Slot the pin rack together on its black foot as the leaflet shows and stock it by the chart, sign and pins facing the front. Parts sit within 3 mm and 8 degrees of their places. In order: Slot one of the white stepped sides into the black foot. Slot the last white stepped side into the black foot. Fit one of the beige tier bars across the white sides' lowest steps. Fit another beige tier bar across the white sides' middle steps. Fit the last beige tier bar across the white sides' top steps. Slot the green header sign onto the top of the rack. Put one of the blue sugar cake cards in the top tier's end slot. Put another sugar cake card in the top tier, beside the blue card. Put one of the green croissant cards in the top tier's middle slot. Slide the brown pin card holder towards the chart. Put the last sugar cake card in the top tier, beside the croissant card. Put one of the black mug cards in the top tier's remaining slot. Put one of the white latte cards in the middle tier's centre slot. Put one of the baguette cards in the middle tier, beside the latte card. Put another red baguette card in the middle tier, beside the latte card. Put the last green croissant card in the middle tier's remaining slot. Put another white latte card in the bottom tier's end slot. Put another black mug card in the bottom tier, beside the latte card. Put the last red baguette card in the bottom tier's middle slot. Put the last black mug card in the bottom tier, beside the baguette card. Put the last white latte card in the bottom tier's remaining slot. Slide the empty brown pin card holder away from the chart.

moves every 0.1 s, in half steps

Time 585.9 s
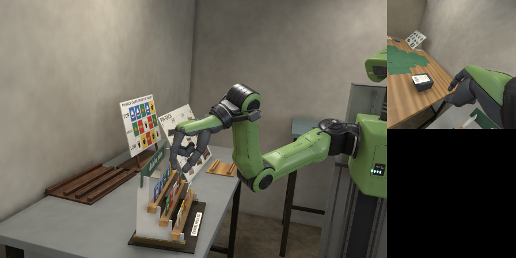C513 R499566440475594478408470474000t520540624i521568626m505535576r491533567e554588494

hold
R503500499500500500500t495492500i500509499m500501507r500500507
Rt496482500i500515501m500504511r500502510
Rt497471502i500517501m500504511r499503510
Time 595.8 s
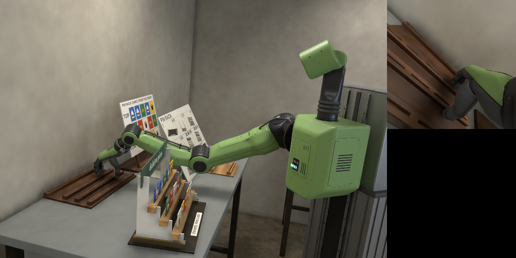C513 R422632580502598518404497528065t512510624i521590625m503590625r487587622e515605569

R503504453498492501500t509508500i501487501m502490500
R504504455498492501500
R504504455498492501500t502510499i499493500m500496500
R505506457498494501500t499511499i498491499m499496500
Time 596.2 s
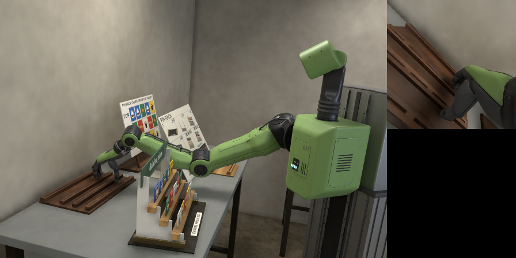C513 R423632571501599517403497523064t516507625i521587626m504586625r487586622e516608566

R507506461498494501500t497512499i498489499
R504504464498494501500t497511499i500486499
R501504472i502484499m501495500
R501504479498496501500t499512500i504484499m502494500
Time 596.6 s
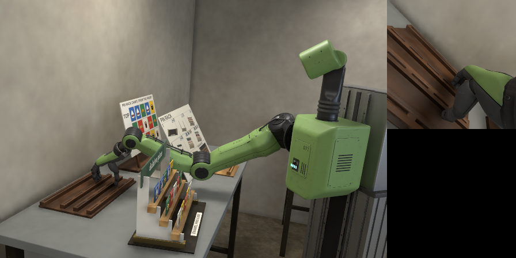C513 R424632565500599515402497520064t513507624i519586625m503586625r487586622e516610563

hold
hold
hold
R500504491t504487500i500510500m500514500r500511500
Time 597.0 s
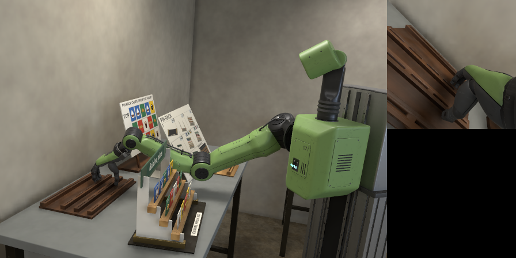C513 R424632564500599515402497520064t513506624i522585625m505585626r487586622e516610563

Rt506481498i499513499m500517500
R500504491t509477497i498516498m500517499
Rt509482495i500507499m500503499
Rt505496499i501499501m500496500
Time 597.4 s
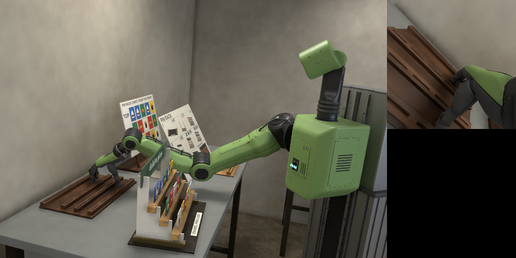C513 R424632563500599515402497519096t520486623i521600624m505601625r487596622e516610562

Rt500509501i501495502m500494501
Rt499509501i500496501m500496500
Rt500507501m500498500
Rt501505501m500499500
Rt501507501
